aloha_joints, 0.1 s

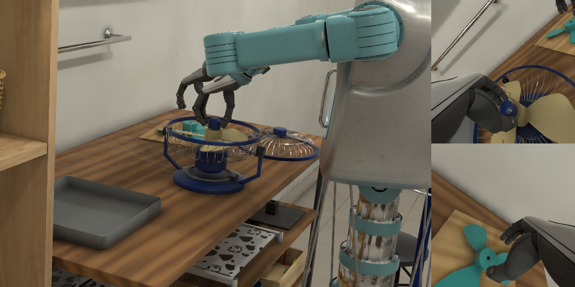R joints 75 43 -89 50 -118 39 -137, 644 -447 99, 0 0 -100, 94 -35 0, 60, tips 15 9 124, 21 84 126, 4 84 125. L joints 81 3 -97 98 38 -90 99, 448 -62 170, 0 1 -100, -100 -1 0, 37, tips 16 -20 125, 21 -72 126, 4 -72 125. Torso joints 340. Base. Camera -67 1688 642, 27 -92 -28, -95 -30 9
[1.416, 0.056, -1.693, 1.716, 0.656, -1.577, 1.724, 0.38, 0.016, -0.020, 0.125, 0.021, -0.072, 0.126, 0.004, -0.072, 0.125, 1.305, 0.758, -1.562, 0.867, -2.067, 0.674, -2.394, 0.62, 0.015, 0.009, 0.124, 0.021, 0.084, 0.126, 0.004, 0.084, 0.125, 0.340, 0.000, 0.000, 0.000]

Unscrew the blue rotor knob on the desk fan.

[1.463, 0.215, -1.724, 1.798, 0.707, -1.188, 1.282, 0.42, 0.015, -0.019, 0.125, 0.021, -0.074, 0.126, 0.004, -0.074, 0.125, 1.305, 0.758, -1.562, 0.867, -2.067, 0.674, -2.395, 0.63, 0.015, 0.009, 0.124, 0.021, 0.085, 0.126, 0.004, 0.084, 0.125, 0.339, 0.000, 0.000, 0.000]
